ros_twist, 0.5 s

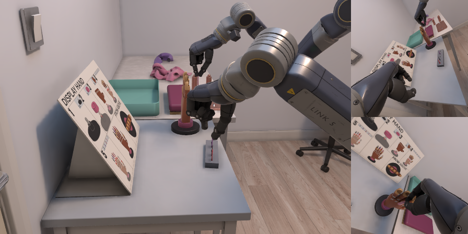R 545 -135 225, 15 -13 -98, 95 30 10, 0, tips 15 39 124, 17 50 125, 7 45 63, -10 42 56, -22 42 51. L 398 301 222, 15 -13 -98, -74 64 -20, 11, tips 15 -28 124, 15 -66 126, 6 -44 74, -10 -40 66, -21 -39 59. Base. Camera 273 883 494, 30 -87 -38, -94 -33 0

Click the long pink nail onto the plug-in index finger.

right_twist: {linear: {x: 0.090, y: -0.083, z: 0.069}, angular: {x: 0.00, y: 0.00, z: 0.00}}
right_gripper: {position: 0.001}
right_thumb: {thumb_x: 0.000, thumb_y: 0.000, thumb_z: 0.000}
right_index: {index_x: 0.000, index_y: 0.000, index_z: 0.000}
right_middle: {middle_x: 0.000, middle_y: 0.000, middle_z: 0.000}
right_ring: {ring_x: 0.000, ring_y: 0.000, ring_z: 0.000}
right_little: {little_x: 0.000, little_y: 0.000, little_z: 0.000}
left_twist: {linear: {x: 0.000, y: 0.000, z: 0.000}, angular: {x: 0.00, y: 0.00, z: 0.00}}
left_gripper: {position: 0.011}
left_thumb: {thumb_x: 0.000, thumb_y: 0.000, thumb_z: 0.000}
left_index: {index_x: 0.000, index_y: 0.000, index_z: 0.000}
left_middle: {middle_x: 0.000, middle_y: 0.000, middle_z: 0.000}
left_ring: {ring_x: 0.000, ring_y: 0.000, ring_z: 0.000}
left_little: {little_x: 0.000, little_y: 0.000, little_z: 0.000}
cmd_vel: {linear: {x: 0.000, y: 0.000}, angular: {z: 0.000}}
